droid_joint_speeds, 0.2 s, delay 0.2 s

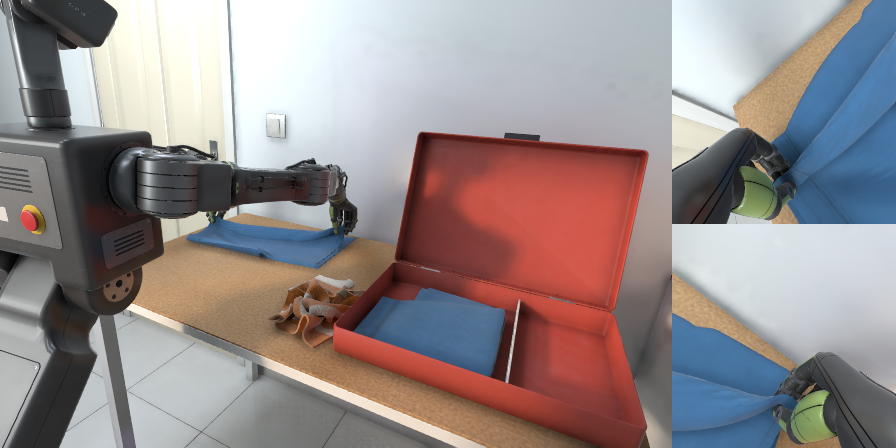R joints 81 26 -89 39 72 -52 29, 712 -295 52, -7 1 -100, 98 -16 -7, 1, tips 16 43 122, 21 59 125, 5 59 125, -12 56 122, -27 57 109. L joints 85 19 -99 49 84 -59 24, 655 147 46, -25 4 -97, -95 17 26, 2, tips 17 -42 123, 21 -60 126, 4 -59 125, -13 -53 122, -28 -55 109. Torso joints 387. Base. Camera -462 -667 501, 90 29 -33, 32 -95 4

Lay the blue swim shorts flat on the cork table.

[0.00, 0.00, 0.00, 0.00, 0.00, 0.00, 0.00, 0.47, -0.001, -0.047, 0.002, 0.000, 0.032, 0.003, -0.003, 0.037, 0.005, 0.000, -0.007, 0.001, 0.009, 0.024, -0.004, 0.00, 0.00, 0.00, 0.00, 0.00, 0.00, 0.00, 0.46, -0.001, 0.052, -0.006, 0.001, -0.039, -0.003, 0.000, -0.030, -0.003, 0.000, -0.022, -0.005, 0.005, -0.019, -0.002, 0.000, 0.000, 0.000, 0.00]
